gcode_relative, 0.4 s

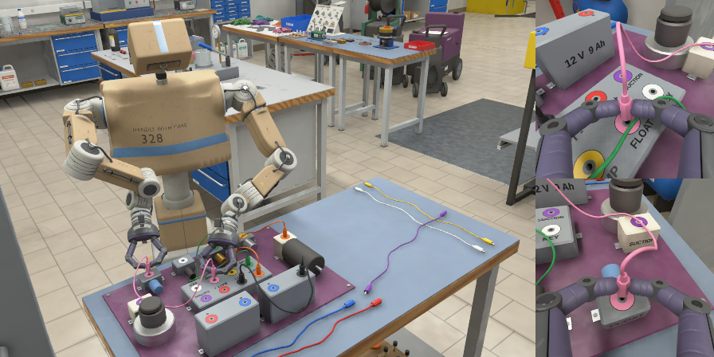R 491 -142 65, 87 -2 -50, -1 -100 2, 7, tips 0 -14 130, 0 10 130. L 587 34 68, 78 -46 -41, -51 -86 -1, 6, tips 0 12 129, 0 -10 130. Base. Camera 1706 -95 906, -87 23 -44, 28 96 -4

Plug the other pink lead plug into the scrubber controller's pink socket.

T1 G91 G1 X-1.4 Y-0.2 Z-9.4 A0.0 B0.0 C0.0 S0.0
T2 G91 G1 X-0.8 Y-0.3 Z-9.2 A0.0 B0.0 C0.0 S0.0
